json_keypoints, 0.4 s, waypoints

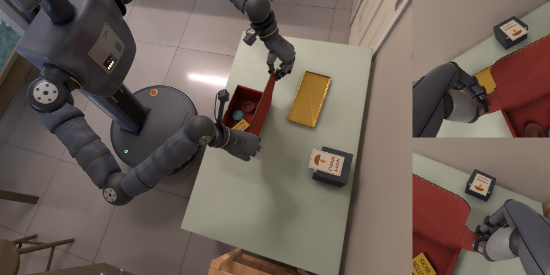R 630 -117 171, -5 30 -95, 100 -3 -6, 0, tips 15 38 125, 21 52 126, 4 52 125, -13 50 122, -28 49 110. L 642 125 171, -9 -28 -96, -99 7 7, 0, tips 15 -39 125, 21 -53 125, 4 -52 126, -13 -50 123, -28 -51 109. Base. Camera 737 -380 989, -27 26 -93, 92 36 -16
{"right": {"points": [636.0, -152.8, 285.5, 620.1, -116.4, 171.9, 640.0, -117.0, 170.6], "thumb": [15.3, 38.0, 124.7], "index": [20.9, 51.6, 125.8], "middle": [4.0, 51.8, 124.9], "ring": [-13.1, 49.6, 122.3], "little": [-27.7, 49.5, 109.7]}, "left": {"points": [652.2, 158.5, 285.6, 631.8, 125.5, 171.6, 651.7, 124.1, 170.2], "thumb": [15.4, -39.0, 124.7], "index": [20.8, -53.3, 125.1], "middle": [3.7, -52.4, 125.5], "ring": [-12.7, -50.5, 122.7], "little": [-27.8, -50.9, 109.5]}, "base": [0.0, 0.0, 0.000]}

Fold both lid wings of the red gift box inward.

{"right": {"points": [634.4, -153.2, 285.7, 618.0, -115.1, 172.6, 637.8, -117.1, 170.8], "thumb": [17.2, 58.5, 115.9], "index": [20.0, 40.2, 120.8], "middle": [3.9, 46.6, 122.8], "ring": [-12.6, 46.6, 121.2], "little": [-27.5, 48.9, 109.6]}, "left": {"points": [650.5, 159.7, 285.6, 630.1, 124.5, 172.3, 650.0, 124.3, 170.5], "thumb": [17.2, -61.4, 116.0], "index": [20.3, -44.8, 121.1], "middle": [4.7, -45.6, 122.6], "ring": [-12.6, -46.9, 120.7], "little": [-27.7, -50.6, 109.4]}}
